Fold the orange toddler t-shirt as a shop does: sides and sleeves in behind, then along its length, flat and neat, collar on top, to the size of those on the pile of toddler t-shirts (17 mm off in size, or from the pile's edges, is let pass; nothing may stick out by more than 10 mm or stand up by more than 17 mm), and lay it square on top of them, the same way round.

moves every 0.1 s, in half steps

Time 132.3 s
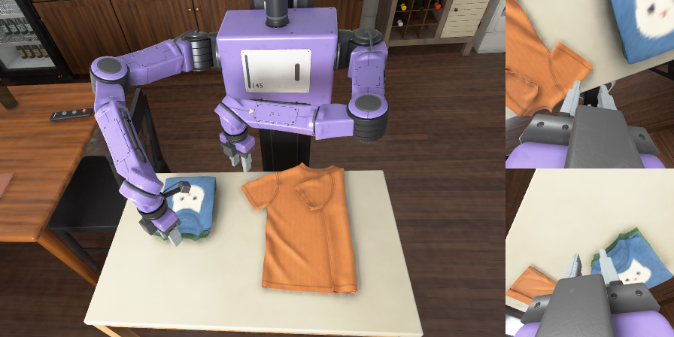C550 R427700356504600497423505563036e394624433 L475701416499600499420500560036e556639394

R486488533505488507500 L612470476503480499500e616472494
R489488537504486506500 L607472472503478499500e613476501
R493490541505486504500 L603478466501478498500e607480508
R498494546503484504500 L600484460501478498500e607484514
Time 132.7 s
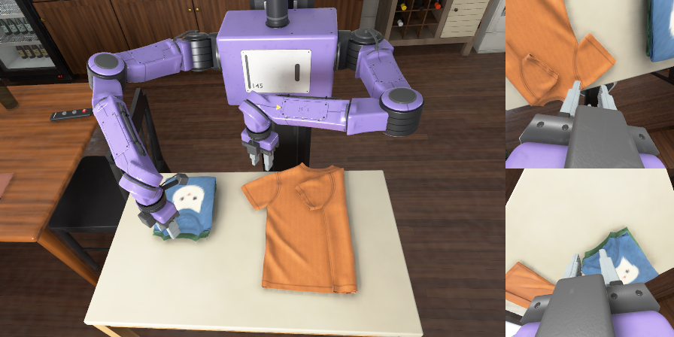C550 R425699361501600499418501558036e392623436 L491697412499600500414499551036e573636394

R503496557502482501500 L599488448501476498500e606490520
R508500566502480501500 L599492435501474498500e608500526
R513500578500478500500 L597494420501474498500
R519500585500476500500 L592496407501474498500
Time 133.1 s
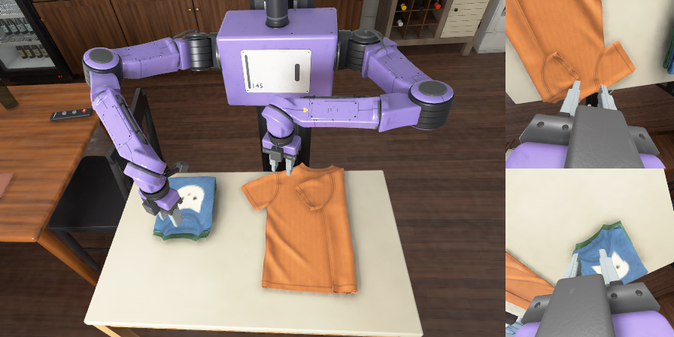C550 R426698370500600500413500549036e387623442 L506695403499600500408499540036e590635397

R525500590500474500500e465506554 L583498398501474498500
R528500589502474501500 L570496394498476499500
R532500585502474501500 L551498391498478499500e531506515
R536500577502474501500 L532498393498480499500e507508503
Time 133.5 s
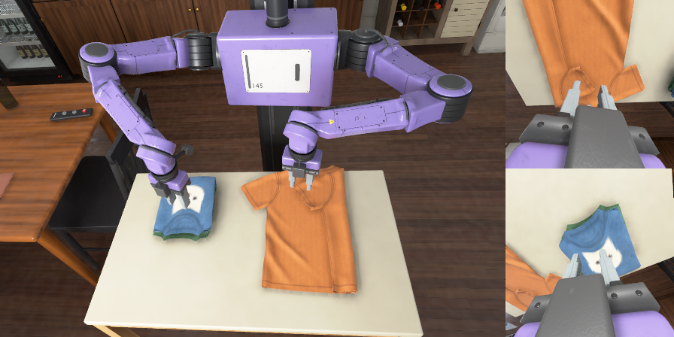C550 R430698384500600499407500537036e382623450 L517695387500600500404500528036e600635401

R544502570503474499500 L510502392500480500500e482508491
R551506565501474498500 L491506391500482500500e462512482
R559510562501474498500 L472512388500482500500e443512475
R569512560500474500500 L458516386498484499500e422512469
